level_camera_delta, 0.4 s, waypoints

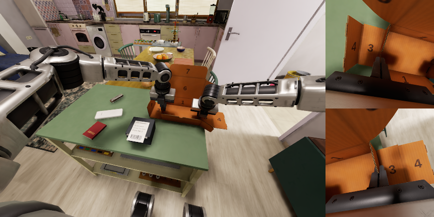R 199 417 409, 11 90 42, 97 0 -25, 2. L 4 387 422, 3 99 14, 98 0 -21, 2. Base. Camera 435, 0 68 73, 100 0 0

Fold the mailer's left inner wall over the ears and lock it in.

R501520497497501500498 L504508504494500502498 B500500499
